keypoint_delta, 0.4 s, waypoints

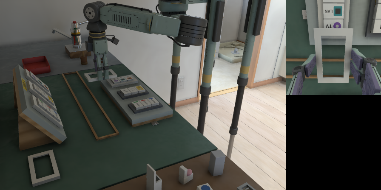R -176 445 1042, -1 100 0, 43 0 -90, 69. Base. Camera 540, 0 47 88, 100 0 0

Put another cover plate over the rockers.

R633521438506501489496501510 B500500500
